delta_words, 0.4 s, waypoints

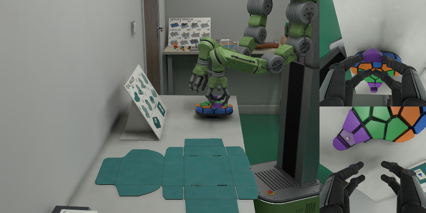R 188 649 2103, -18 97 14, -64 0 -77, 40, tips 18 -28 146, 18 28 146, -18 27 146, -18 -28 146. L 272 659 1901, 2 98 22, -99 0 11, 38, tips 19 27 146, 18 -27 146, -18 -7 141, -18 8 141. Base. Camera 769, -1 34 94, 100 3 0

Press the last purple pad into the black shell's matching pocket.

R left 109 up 4 away 88 tipaway 0t500500500i500501500m500500500r500499500 L right 7 up 5 away 138 tipaway 0 close 15t500485495i500522493m500501500r500499500
